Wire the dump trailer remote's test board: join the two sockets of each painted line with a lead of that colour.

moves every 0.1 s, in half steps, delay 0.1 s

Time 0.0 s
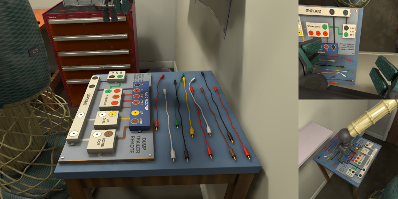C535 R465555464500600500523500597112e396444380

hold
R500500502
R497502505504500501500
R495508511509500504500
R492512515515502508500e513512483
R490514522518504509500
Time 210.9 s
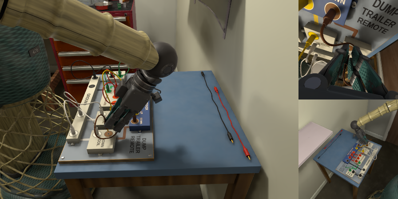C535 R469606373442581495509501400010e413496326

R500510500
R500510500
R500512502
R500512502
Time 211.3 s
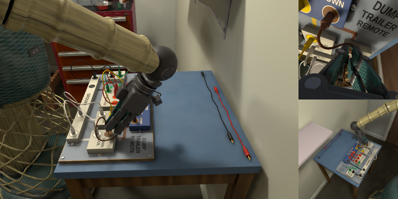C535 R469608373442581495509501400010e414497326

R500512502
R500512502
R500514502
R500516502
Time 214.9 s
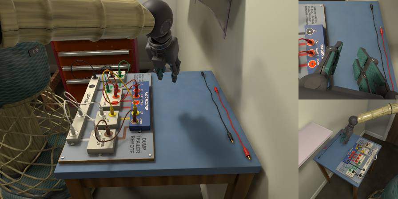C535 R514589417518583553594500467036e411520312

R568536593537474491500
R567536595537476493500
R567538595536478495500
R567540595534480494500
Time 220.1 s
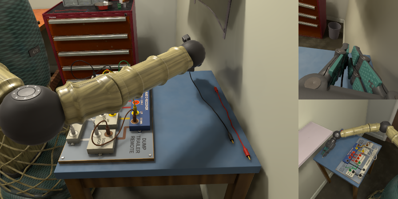C535 R531601462518554582598499480010e434557328

R391472458473514508500e446396445
R394470461467512510500e452406461
R400464463459512517500e466408481
R405460466450512520500e480392505
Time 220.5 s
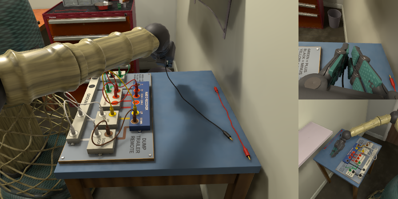C535 R507594453523571567595500468010e423535318

R420464474441510522500e502376540
R435472480436508525500
R452482486434508527500
R465496491433508529500
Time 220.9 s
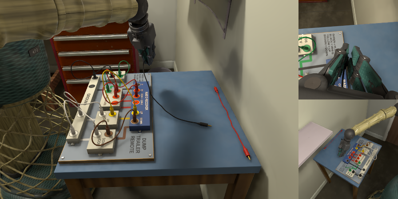C535 R491588448513594530592500461010e426510330

R472520497435508531500
R477542501437510530500
R485558502449510524500
R491562504462508519500
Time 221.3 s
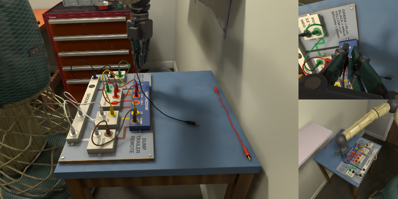C535 R485594447492599485589500454010e439499356

R493552502476506513500
R497536503486504505500
R499516504496502501500
R500504502
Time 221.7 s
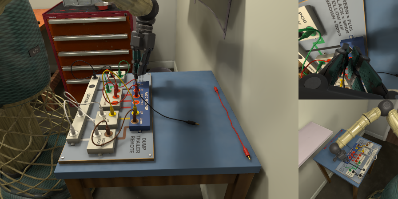C535 R484604447483594471587500451010e444501365

hold
R500500500
R500500500
hold
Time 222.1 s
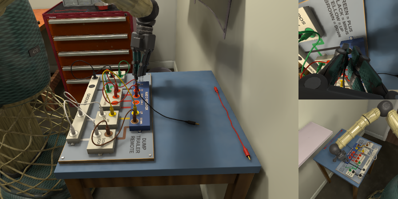C535 R484604447483594471587500451010e444501365

hold
hold
hold
hold
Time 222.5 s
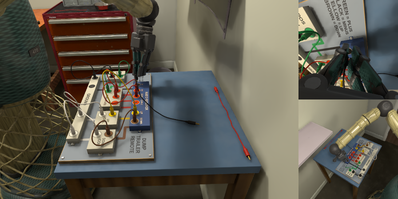C535 R484604447483594471587500451010e444501365

hold
hold
hold
hold
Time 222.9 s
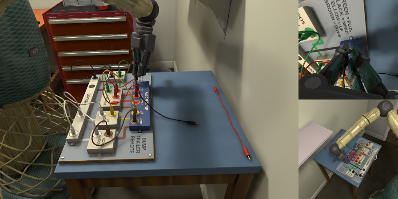C535 R484604447483594471587500451010e444501365

hold
hold
hold
hold
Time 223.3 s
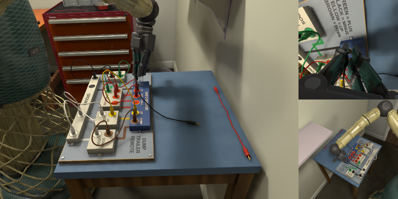C535 R484604447483594471587500451010e444501365

hold
hold
R500504500
R500508500
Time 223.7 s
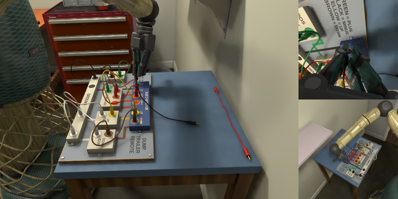C535 R484604447483594471587500451010e445502365

R500512500
R500512500
R498512500
R498510500
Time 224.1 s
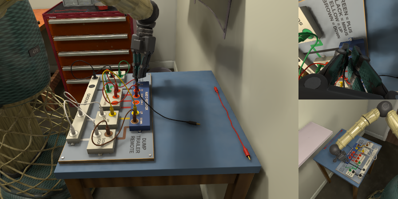C535 R484606447483594471587500451010e445503365

R500510502
R500512502
R500514502
R500514500
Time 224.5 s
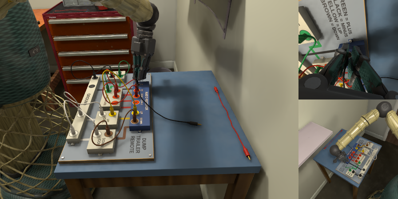C535 R484609447484594471587500451010e446504366

R500514500
R500516500
R500516500
R498520500
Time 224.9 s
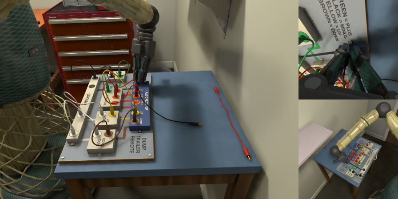C535 R484610447483594470587500451010e447505367

R498524500
R500502500502500499500
hold
hold
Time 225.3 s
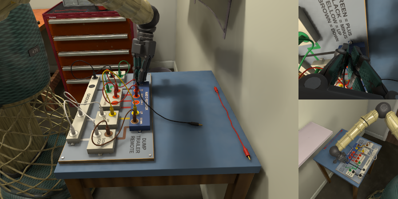C535 R484610447483594470587500451010e446504366

hold
hold
hold
R500500500500500500500
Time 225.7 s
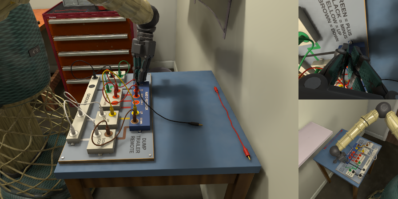C535 R484610447483594470587500451010e446504366

hold
hold
hold
R500500500500500500510
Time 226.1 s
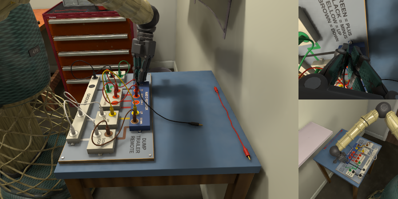C535 R484610447483594470587500451010e446504366

hold
hold
hold
R500494500505500497500
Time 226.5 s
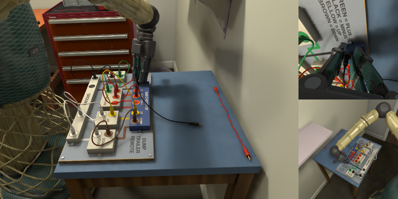C535 R484610447483594470587500451020e446504366

R500478502516502492500
R500456498527506484500
R504434491539514477500
R508420483544526472500
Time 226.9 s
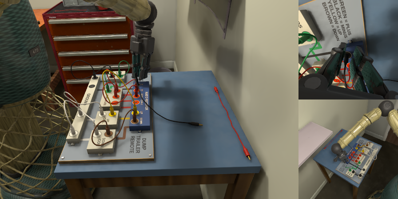C535 R484604447491598484585499448020e438502352

R514420470543538469500
R518430459537546468500
R525446450531550468500
R533462440526552469516e424496423
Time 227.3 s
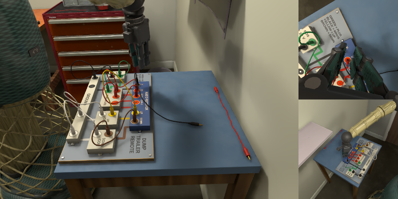C535 R488588440515598512566499425020e419498330

R544480431522552468500e434504434
R552496422516550467500e445508447
R557512419512546468500e461516459
R563524419508544469500e477526468
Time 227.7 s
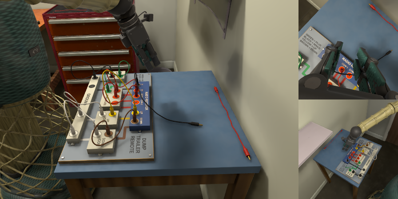C535 R497584424543589516533500406036e407500318

R570534418506542468500
R574540419504540468500
R573546423499538469500
R572554427498536468500
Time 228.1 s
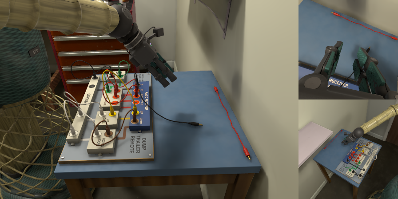C535 R512591406565576503503501400036e407509314

R569564431496534466500
R559570438494530468500
R542566455493524471500
R526556471494518476500
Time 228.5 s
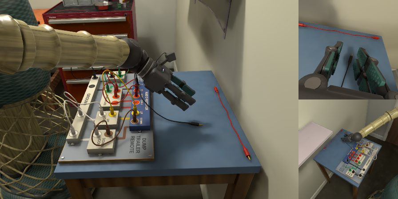C535 R526605392579559484480501402036e414524313

R512542484494510482500
R506526493496506491500
R502510499497502495500
hold
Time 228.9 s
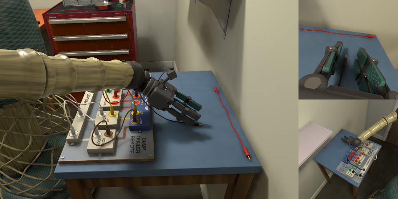C535 R528612389583550477473500404036e417531314

hold
hold
hold
R500502502500500500489
R501506502
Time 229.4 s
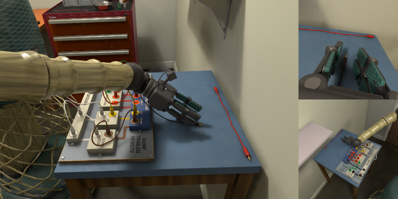C535 R528613389584549477474500404036e417531314

R503510503
R503510503500500502500
R501510502
R500510500
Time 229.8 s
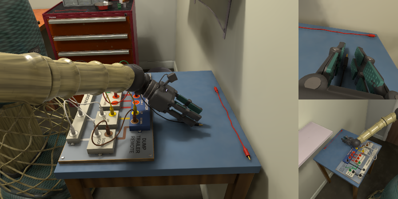C535 R529615389584550477474500404025e419532315

R500512500
R500512500
R500512502
R500500500
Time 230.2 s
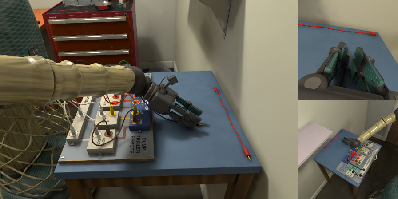C535 R529617389584550477474500404025e419534315

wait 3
R500500502
hold
hold
R498498500
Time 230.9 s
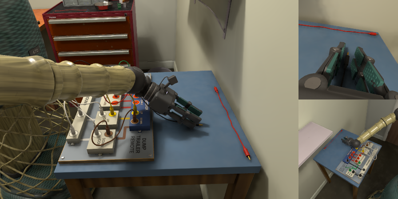C535 R529617389584550477474500404025e419533315

hold
R498498500
R498500500500500500475
hold
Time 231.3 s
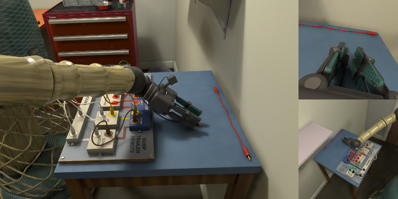C535 R529616389584550477474500404024e419533314

hold
R500500502
hold
hold
hold
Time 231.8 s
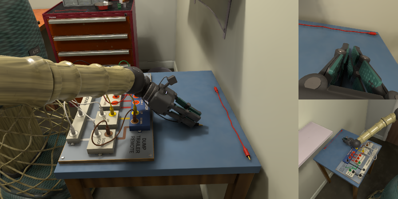C535 R529617389584550477474500404010e419533314

R492480506502496507500
R484460513503488513500
R466436522505482520500
R449424533506478526500
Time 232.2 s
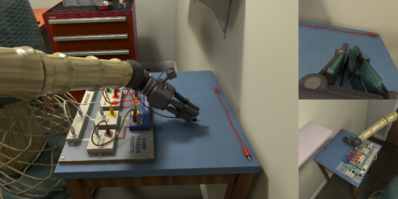C535 R525609392580557484481500402010e414526312

R436422542503476528500
R429426544503476530500
R423432545501476529500
R421436546501478529500
